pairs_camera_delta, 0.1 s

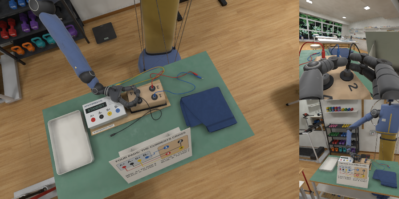R -67 -6 947, 97 23 -10, -25 91 -34, 4, tips 0 -15 159, 15 10 161, -15 12 161. Base. Camera 1047, -3 -30 -95

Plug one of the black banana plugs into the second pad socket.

position x=+1 y=+0 z=+0 rotation rx=+0.0 ry=-0.1 rz=+0.0 grip=+8 thumb thumb_x=+0 thumb_y=-5 thumb_z=+0 index index_x=+0 index_y=+5 index_z=+0 middle middle_x=+0 middle_y=+4 middle_z=+0 | base forward=+0 left=+0 turn_left=+0.0
